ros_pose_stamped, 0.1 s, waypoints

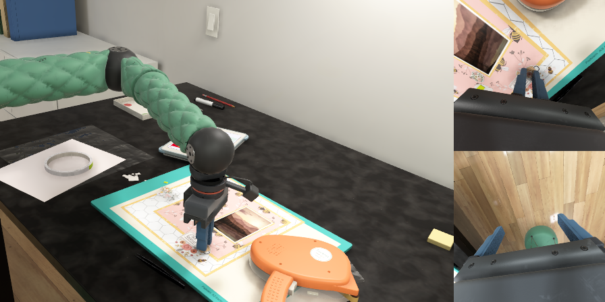R 805 8 174, 0 0 -100, 0 -100 0, 110. L 578 669 26, 0 0 -100, 38 -92 0, 13. Camera 1115 135 603, -61 66 -44, 71 70 8
right_pose: {position: {x: 0.8051, y: 0.0075, z: 0.1741}, orientation: {x: 1.000, y: 0.000, z: -0.001, w: 0.001}}
right_gripper: {position: 0.1100}
left_pose: {position: {x: 0.5783, y: 0.6685, z: 0.0263}, orientation: {x: -0.981, y: -0.196, z: 0.001, w: 0.000}}
left_gripper: {position: 0.0132}

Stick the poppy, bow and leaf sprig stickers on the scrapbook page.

right_pose: {position: {x: 0.8048, y: 0.0074, z: 0.1739}, orientation: {x: 1.000, y: 0.000, z: 0.000, w: 0.001}}
left_pose: {position: {x: 0.5782, y: 0.6688, z: 0.0233}, orientation: {x: -0.980, y: -0.201, z: -0.002, w: 0.003}}
left_gripper: {position: 0.0123}
